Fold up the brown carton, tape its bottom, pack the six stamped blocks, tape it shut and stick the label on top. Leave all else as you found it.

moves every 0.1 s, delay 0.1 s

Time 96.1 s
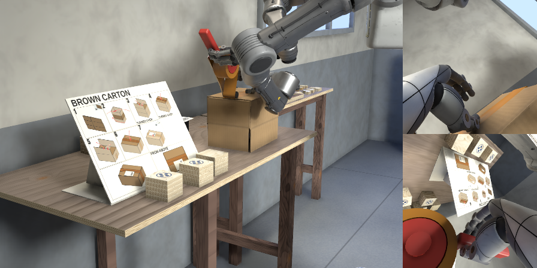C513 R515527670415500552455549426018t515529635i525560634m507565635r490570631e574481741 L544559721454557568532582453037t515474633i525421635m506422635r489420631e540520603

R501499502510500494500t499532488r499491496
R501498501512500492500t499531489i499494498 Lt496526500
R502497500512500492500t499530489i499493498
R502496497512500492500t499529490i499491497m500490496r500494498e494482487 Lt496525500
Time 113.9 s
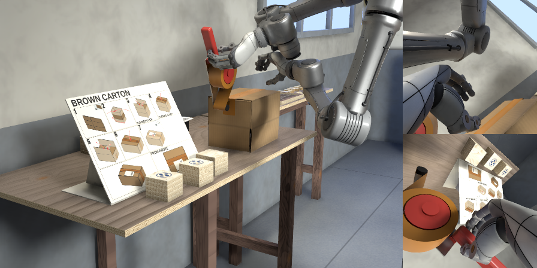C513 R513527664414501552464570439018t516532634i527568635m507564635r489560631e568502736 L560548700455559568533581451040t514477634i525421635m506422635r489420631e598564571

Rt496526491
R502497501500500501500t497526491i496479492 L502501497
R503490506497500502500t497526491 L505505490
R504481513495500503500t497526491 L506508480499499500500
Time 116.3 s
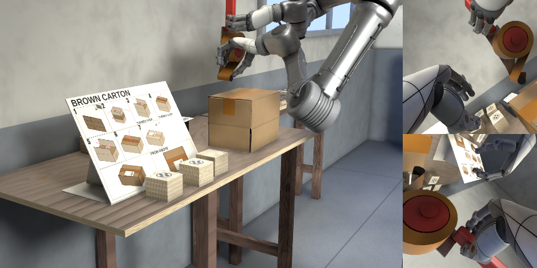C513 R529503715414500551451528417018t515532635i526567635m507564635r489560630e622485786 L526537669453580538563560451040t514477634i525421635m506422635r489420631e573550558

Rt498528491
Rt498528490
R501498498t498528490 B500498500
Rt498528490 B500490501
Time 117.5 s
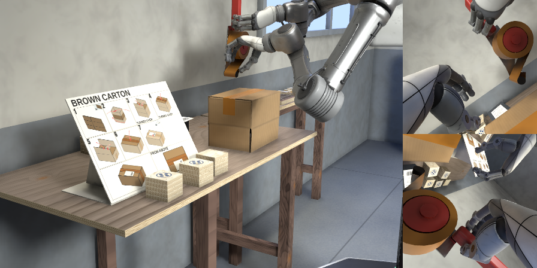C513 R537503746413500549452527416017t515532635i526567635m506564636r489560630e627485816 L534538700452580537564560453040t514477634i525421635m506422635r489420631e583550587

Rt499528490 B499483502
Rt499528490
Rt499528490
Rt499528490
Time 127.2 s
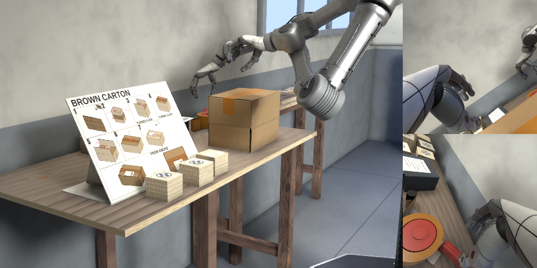C513 R505583809499600499401499489052t513517634i525585636m507585636r489585631e616509810 L535537704452580537565560454043t514479634i525420635m506420635r489419632e586550594

R533497467493509510500 L477501462507502492500
R537497464492510511500 L477511463509502491500t500501500e508485457
R538498463491510511500 L480521468510502491500t500501500e514490464
R538499464491511511500 L486534478510503491500e522501477
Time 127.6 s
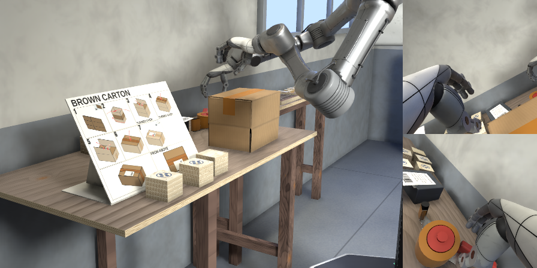C513 R517582798485599492401485502052t513517634i525585636m507585636r489585631e636519813 L526539690463580547570558458051t513482634i525415635m506416635r489415631e588545577

R537499465491511511500 L492543488509503491500
R537499465491510511500 L496549494509502491500
R538499464492510511500 L498550496509502491500
R538499463492511511500 L500549497508502492500
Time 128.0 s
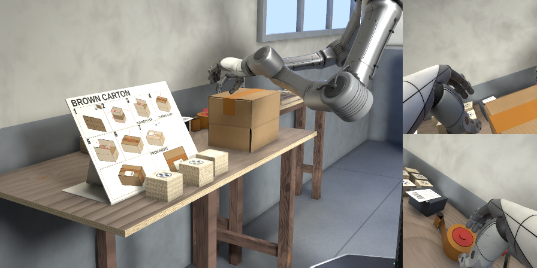C513 R532581783468593483406471520052t513517634i525585636m507585636r489585631e659538803 L522557685476577559576553462051t513483634i525415635m506416635r489415631e598547571

R538499464492511512500 L500547498507501492500
R537500464492511512500 L500538498506501493500
R537500464491511511500 L500526498505501495500
R537499464491511511500 L500513499
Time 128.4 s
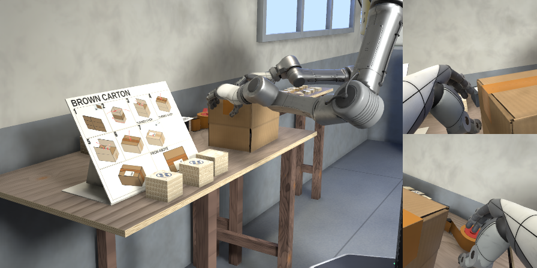C513 R547580768450584479417460538052t513517634i525585636m507585636r489585631e681556777 L523576684486572568581548466051t513483634i525415635m506416635r489415631e605552574

R536499465492510511500
R529499472494508509500
R520500480496506506500
R510500490
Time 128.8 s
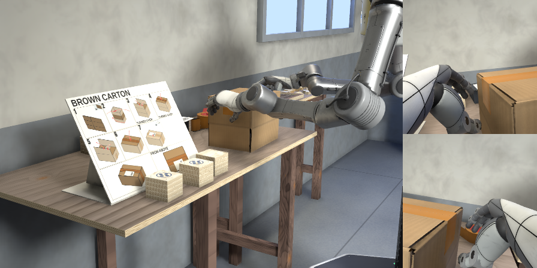C513 R561579755436574479430454554052t513517634i525585636m507585636r489585631e698561743 L523579684488571570582547466051t513483634i525415635m506416635r489415631e606553575

R504500497499501501500e503499493
R501500500e501499502
hold
hold
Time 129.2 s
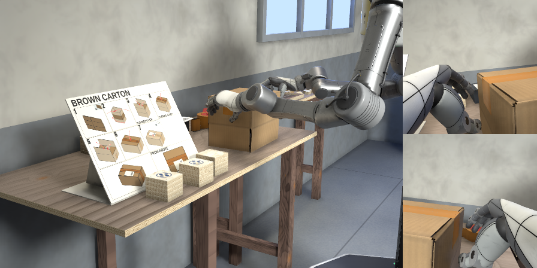C513 R564579752433572479432453557052t513517634i525585636m507585636r489585631e700561736 L522579684488571570582547466051t513483634i525415635m506416635r489415631e606553575

hold
hold
R501500500 L501499501
R501501501
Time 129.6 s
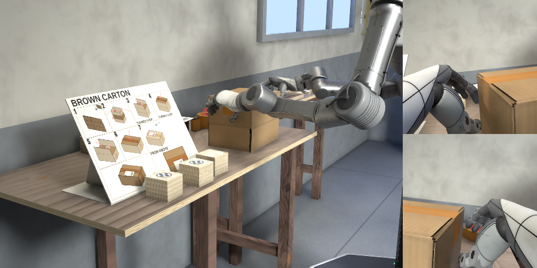C513 R564579752433572479432453557052t513517634i525585636m507585636r489585631e700561736 L522579684488571570582547466051t513483634i525415635m506416635r489415631e606553575

L501499501
hold
hold
R497499495 L505499507
R494499490 L510499514
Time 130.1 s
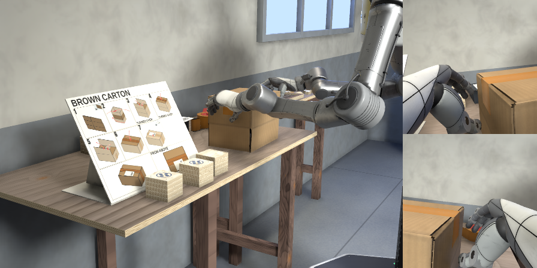C513 R564580753433572479432453557052t513517634i525585636m507585636r489585631e700561736 L522579685488571570582547466051t513483634i525415635m506416635r489415631e606553575

R494499489 L510499514
R496498492 L507498510
R498493495498499499500 L506493508499500498500
R497487497496499496500 L506487510498500495500i501501500
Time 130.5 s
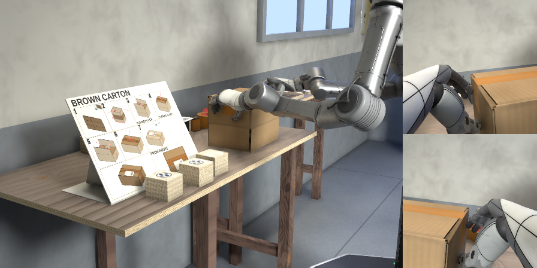C513 R562579749434572480432453557052t513517634i524585635m507585636r489585631e698561733 L525579689487571569582547466052t513483634i524414635m506416635r489415631e608555579

R497484500493500492500 L505482513496500491500e469485495
R498483502490501489500 L505481516493501487500e457478495
R499485502489501487500 L505484516492501485500i502501500e455476500
R499487502489500486500i502500500 L507487516492501484500e457476505
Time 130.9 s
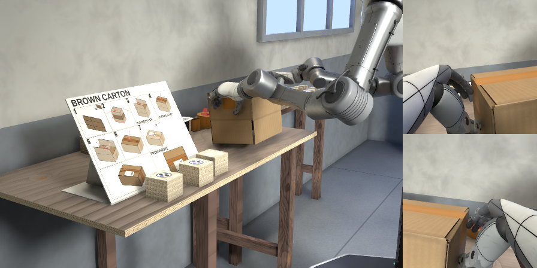C513 R562574751442578474427466560052t513516634i524585635m507585636r488585631e695562746 L525574691496578563586535463052t513484634i524415635m506416635r489415631e596548576

R499489503489501486500t500501500 L507489516492500484500e460476509
R499491503489501485500 L507490516492500484500
R499494502489501485500i502499500 L507493516492500484500t500499500i502502500
R499496502489501486500i502499500 L507495516491500484500
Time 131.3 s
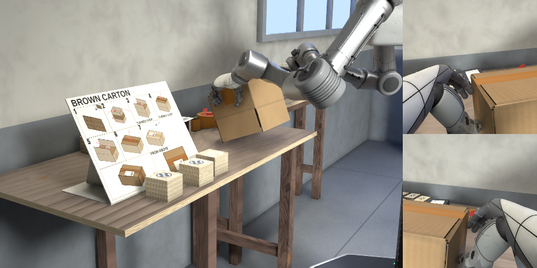C513 R563571755460584463423491563052t513517634i524585635m507585636r488585631e687560762 L526570694514584552591510460052t513483634i524415635m506416635r489415631e579537577

R499497502489501486500 L507497516491501484500i502502501
R499499502489501485500 L507499516492500484500
R499501502489501485500i503499500e473496520 L507501516492500484500
R500503502490501486500 L507503516491500484500i503503500
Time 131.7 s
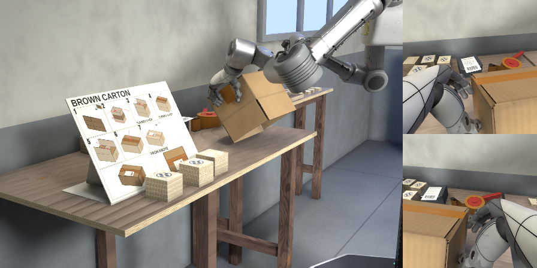C513 R565570758479585451425518563052t513517634i524585635m507585636r488585631e677558772 L527569698533585540590484460052t513483634i524414636m506416635r489415631e566528584

R500505503490501486500 L507505516491500484500
R499506503490501486500 L507507516491500484500t500500501
R499508502490501486500 L507509516491501484500
R499510502490501485500i503498501 L508510516491501484500i502504499
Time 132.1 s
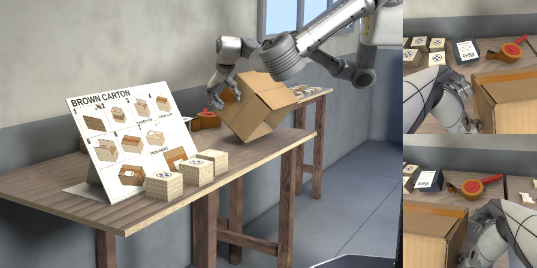C513 R566573761496580440432542560052t513517634i525585635m507585636r488585631e669556780 L528572701552581529584459464052t513483634i525415636m506416635r489415631e557522594

R500511502490501485500t500501501 L508511516491500484500
R500512501490500486500 L508513515491500485500
R500515501490500486500i502498500e482492513 L508515515492501485500
R499516501490501486500e483487520 L508517515492501485500
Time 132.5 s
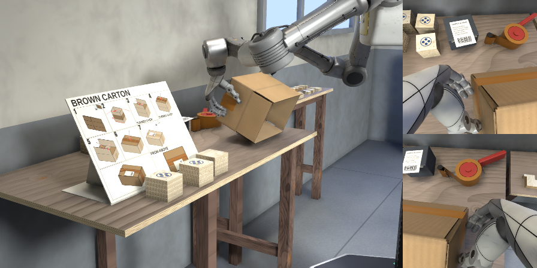C513 R568577765513570430444564553051t513518634i525585636m507585636r488585631e661554783 L529577705569570517572436471052t513484635i525415635m506416635r489415631e552519608

R499518502490501486500e483485521 L508519516491500485500t500499499
R500519502490501486500e483486517 L508520516491500485500
R500520500491501488500t500500499i502498499e483491510 L509521515493500487500
R500519499493502490500e485493507 L509520511494500490500i503504501
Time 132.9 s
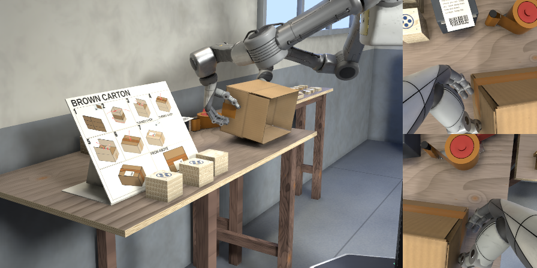C513 R569585768527555421460581542051t513517635i525585636m507585636r488585631e656548792 L530585709583555508555419481052t513484634i524415635m506416635r489415631e551518626

R501515499e492494507 L507515505497500494500
R503508501499501499500t500501500e498493507 L503509499t500499500
R508503507e504494507 L497504490i503505500
R512500513 L491500484
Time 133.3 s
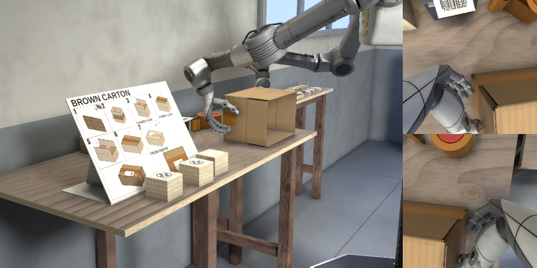C513 R570592770531546417469587537052t513516634i525584635m507585636r488585631e653544796 L530591710588546505547413485051t513483634i526416636m506416635r489415631e553518637

R509499512i499501500 L492499486500500500500t500501500i499499499
R504499505500500500500 Li498497499
Li498497500
Ri499501500
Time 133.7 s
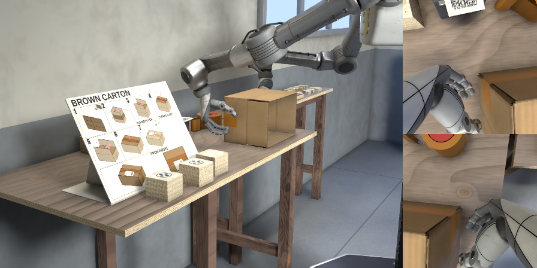C513 R573592774530547417469587537051t513517634i526584635m507585636r488585631e656543798 L528592706588546505547413485050t513483634i526418635m506416635r489415631e553518636

hold
hold
L501498497
R501498498
hold
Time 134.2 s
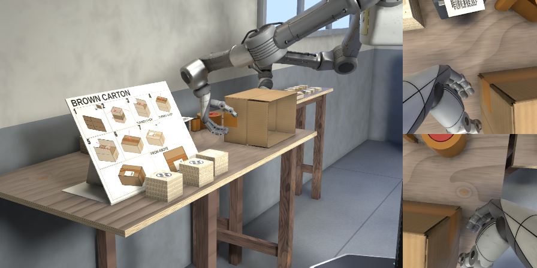C513 R573592774531547417469587537051t513517634i525585635m507585636r488585631e656543798 L528592706588546505547413485052t513483634i525416636m506416635r489415631e553518635

hold
hold
R501499499502500503500 L502499498502500503500
R501498499505500507500 L502498498505500507500
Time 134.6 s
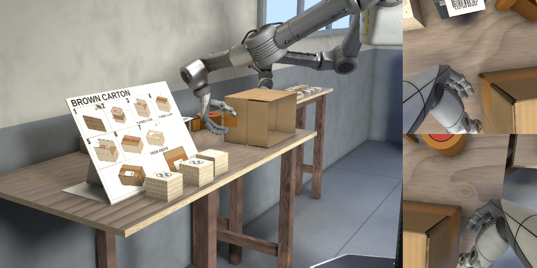C513 R573592774530547417468587538051t513517634i525585635m507585636r488585631e656543798 L528592706588547505547413485052t513483634i525416636m506416635r489415631e553518635

R502497497507500511500 L503497497507500510500
R502497496509500513500 L503497497509500513500
R503497497510500515500 L504497498511500515500e502508463
R503497497510500516500 L504497498511499515500
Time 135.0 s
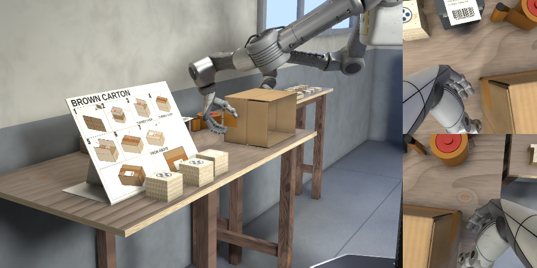C513 R573592774522560423455576547051t513517634i525585635m507585636r488585631e663544797 L528591705579560511561424476052t513483634i525416636m506416635r489415631e553521623

R503498497510501516500 L504498498511499515500
R502498497510501515500 L503498498511500515500
R503499497510500515500 L503498498511500515500
R503499496510500516500 L503499497511500515500
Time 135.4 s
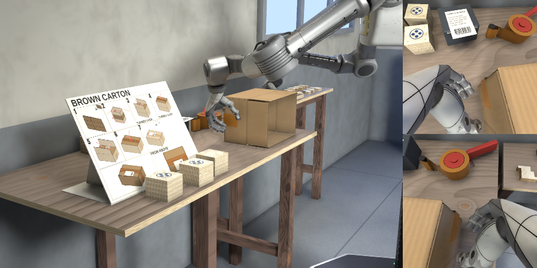C513 R573591773506574433440556557051t513517634i525585635m507585636r488585631e675546793 L528591705563575521576445466052t513483634i525416636m506416635r489415631e556525608

R503498496510500516500 L504499498511500515500
R503498496510501515500 L504499498511499515500
R503499497510501515500 L504500498511499515500
R503500497510500516500 L503500497511500515500
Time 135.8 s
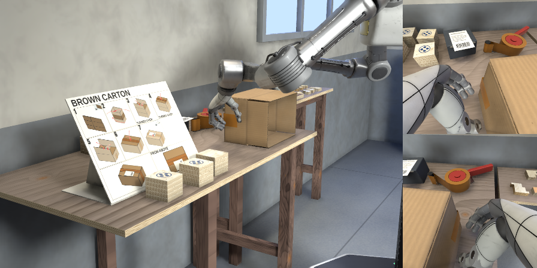C513 R574591773488583445430532563051t513517634i525585635m507585636r488585631e686549786 L529591706545583533586469459052t513483634i525416636m506416635r489415631e563531598

R503500497510500516500 L503500498511500515500
R503500496511500516500 L503501498511500515500
R503501496511500516500 L504501498511500515500
R503501496510501516500 L503501498511500515500
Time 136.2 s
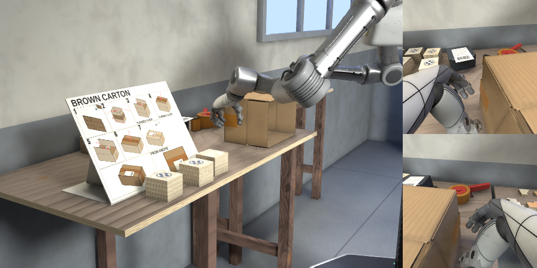C513 R574591773469585458425505566051t513517634i525585635m507585636r488585631e696552774 L529591705526585546590496456052t513483634i525416636m506416635r489415631e574540591

R503501497510501515500 L503502498511499515500
R503501497510500515500 L503502498511499515500
R503502497510500516500 L503502498511499516500
R503502498510501516500 L503502498511500516500
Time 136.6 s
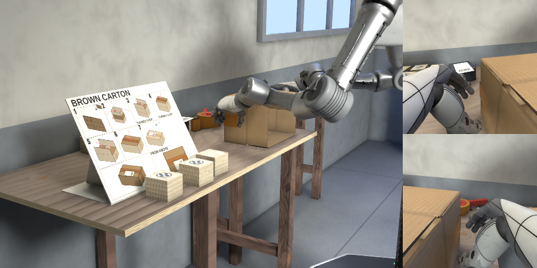C513 R574591772450581470427478564051t513517634i525585635m507585636r488585631e704555759 L529590706508581559588523458052t513483634i525416636m506416635r489415631e589551589

R503502498510501516500 L503504498511500515500
R503503497510500516500 L502504498511499515500
R502503497510500516500 L503503498511499516500
R502503498509500515500 L503503499510499515500
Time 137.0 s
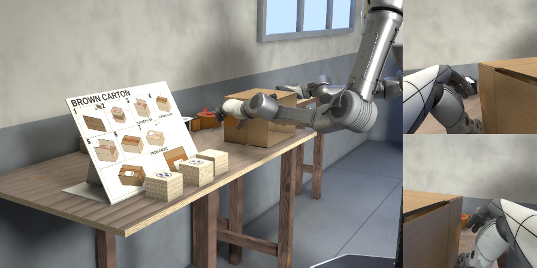C513 R574591772432571482435452559051t513517634i525585635m507585636r488585631e706558741 L530591705491570570580548463052t513483634i525416636m506416635r489415631e607560593

R502502498508500513500 L502504499508499512500
R502502499506501509500 L501504499506499508500
R501501500503501505500 L501502499504500504500
hold
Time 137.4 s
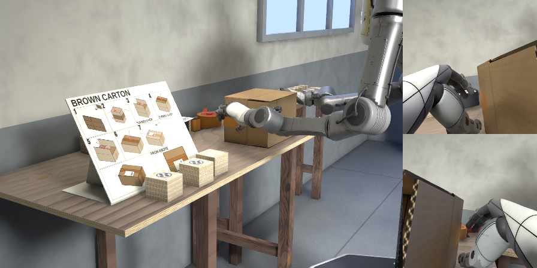C513 R574591772421561490444437553051t513517634i525585635m507585636r488585631e704559729 L530591705480560577571563469052t513483634i525416636m506416635r489415631e620565601

hold
hold
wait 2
R501500500 L500499501
L500500501
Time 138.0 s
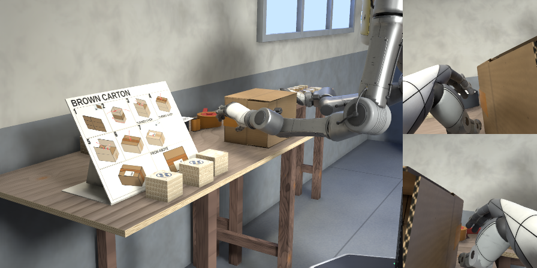C513 R574591772421560490445436553051t513517634i525585635m507585636r488585631e703559728 L530591705480560578571564469052t513483634i525416636m506416635r489415631e620565602

hold
hold
hold
R496499495 L505499506500499501500
R492499490500499500500 L509499512
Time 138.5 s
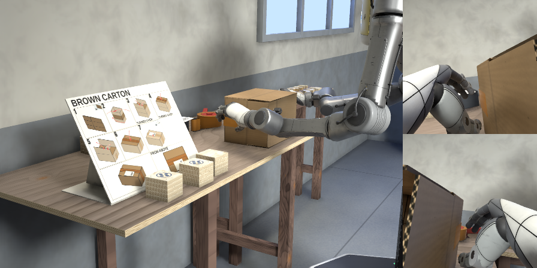C513 R574592772421560490445436553051t513517634i525585635m507585636r488585631e703559728 L530592706480560578571564469052t513483634i525416636m506416635r489415631e620565602

R492500489 L510499513
R495499491 L508498509499500499500
R497493494498500498500 L505493507498500498500
R497488495496500496500i501499501 L505488508498501496500
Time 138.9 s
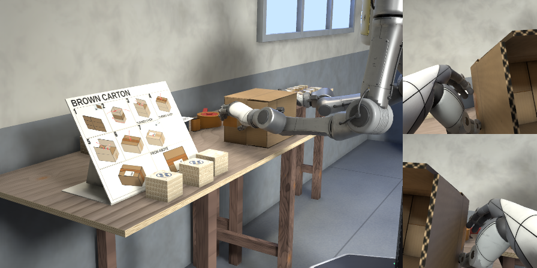C513 R572592769421560489444436553051t513518634i524585635m507585636r488585631e701560726 L532591710478560577571564470052t513483634i524415636m506416635r489415631e624566606

R497485498494500492500t500499500 L506485511496501491500
R498485500491500489500 L507485512493501487500t500499501
R498487501489500487500 L507487513492500485500e461487485
R498490501489500486500i502500500 L507490514492500485500i502501500e458485490
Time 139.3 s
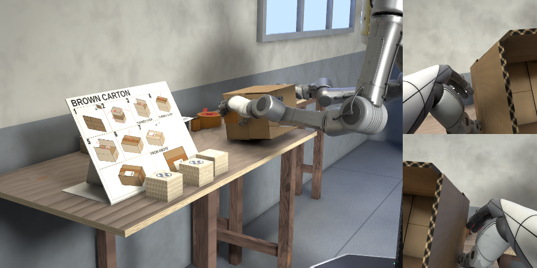C513 R572587770429569485437447557051t513517634i524584636m507585636r488585631e705559735 L533587711486568572577553465053t513484634i524415636m506416635r489415631e615564600

R498492501489500486500e499493548 L507492514492500485500t500498500e459485496
R499494501488500486500t500500501e495493548 L507493513491501485500i502500500e461485501
R499495501488500486500i502500501e491493545 L507494513491501484500e463484506
R499496500489500486500i503501501e487492542 L507496513491500484500i503501500e465484509
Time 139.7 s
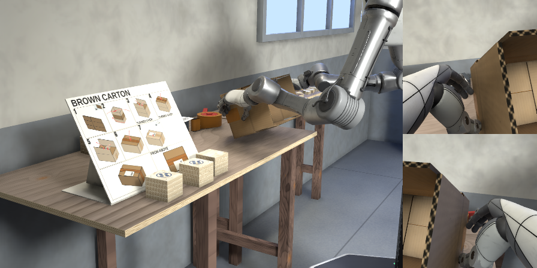C513 R574585773445579474428471563051t513517634i524584635m507585636r488585631e706555755 L534585714502579561586530459052t513484634i524415635m506416635r489415631e598557595

R498497500489500486500t500499500i503501500 L508497513492500484500t500498500
R498498500489500486500 L508498513491500484500
R498499500489500486500 L508499513491500485500i502502500
R498500500489500486500i503500500 L508501513491500485500
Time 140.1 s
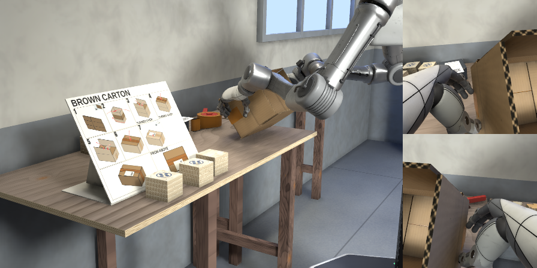C513 R575585775463585462425497566051t513518634i524585636m507585636r488585631e701551773 L535584716520585550590504457052t513483634i525414635m506416635r489415631e583549598

R499502501489500486500t500498500 L508502513491500484500i502503500
R499504501489500486500 L508503514491500484500
R499505500489500486500 L508505513491500484500
R499505500490500486500i503499500 L508506513491500485500i502504500
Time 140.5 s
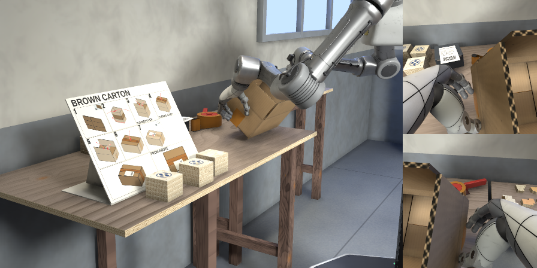C513 R576587778481585450427522565051t513518634i525585635m507585636r488585631e694546786 L537586719538584537588478458052t513483634i525414635m506416635r489415631e573543606

R499506500490500485500t500497501 L508506513491500485500e482485529
R498508499489500485500 L508507512491500484500
R498509500489500486500 L508509512491500484500
R499509500490500486500 L508510513491500485500
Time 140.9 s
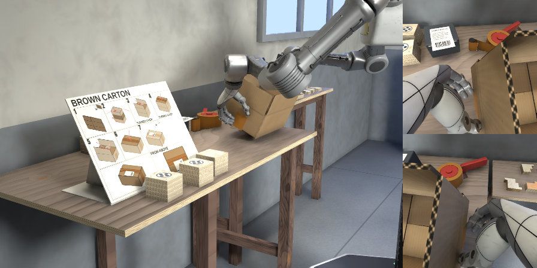C513 R578590780500579438435547560051t513517634i525584635m507585636r488585631e685541796 L538589721556578526581454463052t513483634i525415635m506416635r489415631e566537615

R499510500490500486500t500498500 L508511513491500485500
R499512499490500487500 L509512512491500485500i502504500
R499514498491501489500i503500500 L509514511492500487500
R499515498493501491500 L508515510494500490500
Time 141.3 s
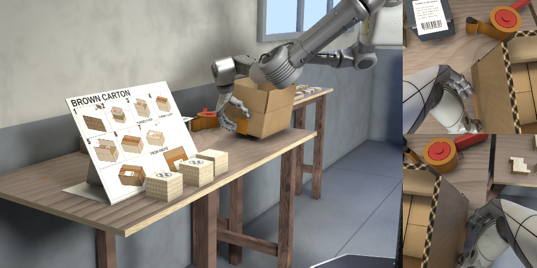C513 R579595783516567428448568552051t513517634i525584635m507585636r488585631e675539801 L539595724573567516568433471052t513483634i525415635m506416635r489415631e562533629

R500512499495500495500 L506511505496500493500i502505499
R503506501498500498500t500498500 L503505499
R508491507i503501501 L496491490
R511476513 L491476483t500501500
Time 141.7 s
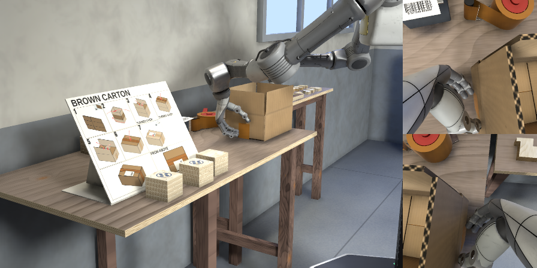C513 R580600784522560423455576547052t513516634i526584635m507585636r488585631e670539802 L540599725579560511561424476050t513482634i525417635m506416635r489415631e563531637

R509460511t500501500i498500500 L492460486i499498501
R504449504 L497449494i498497501
R501443500 L500443498i498497501e484481490
R500442499t500501500i499500500 L501443499e484479493
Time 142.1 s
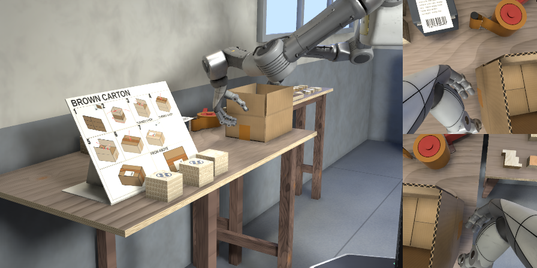C513 R583585788521561423455575547053t513516634i526585636m507585636r488585631e675532807 L537585720579561512561425476050t513483634i526417635m506416635r489415631e558527630

R500442499 L500442499i500499500e485478497
R500442499 L500442499e486477499
R500442499 L501442499e486476501
R501443499 L501444499e486475503
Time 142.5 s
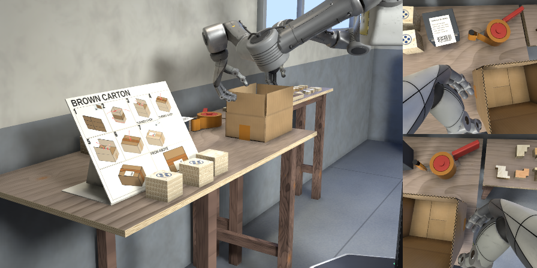C513 R583561788521561424455575548052t513516634i525585636m507585636r488585631e674523814 L538561720579561512561425476051t513483634i525416636m506416635r489415631e552519626

R501453499 L501454499
R501466499e494475513 L501466499
R500481499e497481510 L500481499
L500493499
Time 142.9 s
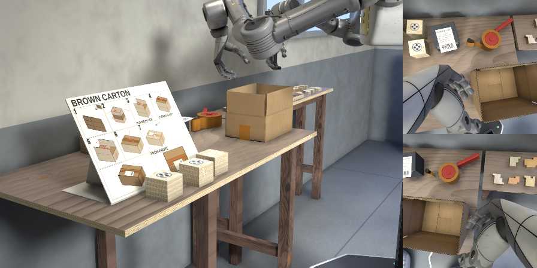C513 R583542788521561423455575547052t513517634i525585636m507585636r488585631e672513820 L538542720579560512561425476051t513483634i525415636m506416635r489415631e547510626

hold
hold
hold
hold
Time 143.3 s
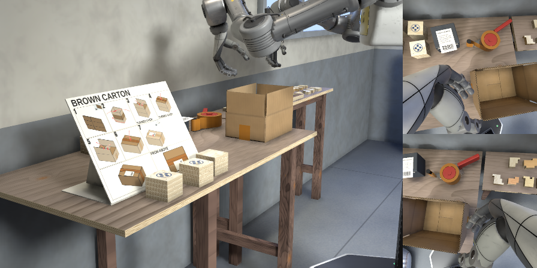C513 R583540788521560423455576547052t513517634i525585636m507585636r488585631e672511821 L537540720579560511561424476051t513483634i525415636m506416635r489415631e547510626

L502499498
R501498498
hold
hold
hold
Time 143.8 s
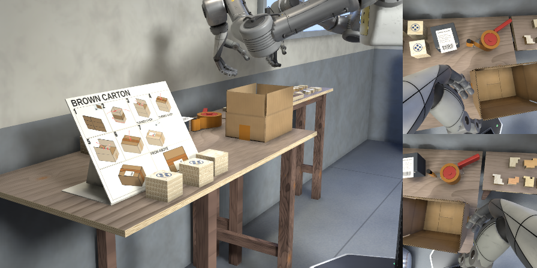C513 R583540788521560423455576547052t513517634i525585636m507585636r488585631e672511821 L538540720579560511561424476051t513483634i525415636m506416635r489415631e547510626

B501503501
B505511504
B509523508
B514535512
